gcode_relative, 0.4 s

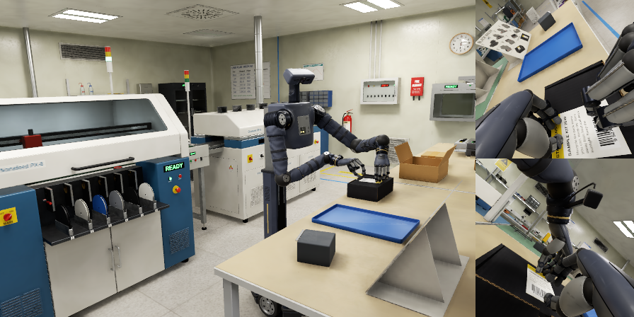R 468 30 955, 68 -5 -73, 73 -2 68, 16, tips 15 31 124, 24 62 125, 6 62 125, -10 40 66, -22 39 60. L 564 26 942, 1 -1 -100, -34 94 -1, 13, tips 11 -33 124, 21 -62 126, 5 -61 125, -12 -61 121, -28 -63 109. Base. Camera 1268 -1809 1428, -68 71 -19, 73 68 -3

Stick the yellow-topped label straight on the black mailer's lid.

T1 G91 G1 X-3.8 Y-8.6 Z4.9 A0.0 B0.0 C0.0 S16.1
T2 G91 G1 X-2.9 Y0.8 Z0.5 A0.0 B0.0 C0.0 S0.0
T2 M100 (thumb) 4.6 -16.8 -4.6
T2 M100 (index) -0.6 9.8 -3.0
T2 M100 (middle) -0.1 6.8 -2.9
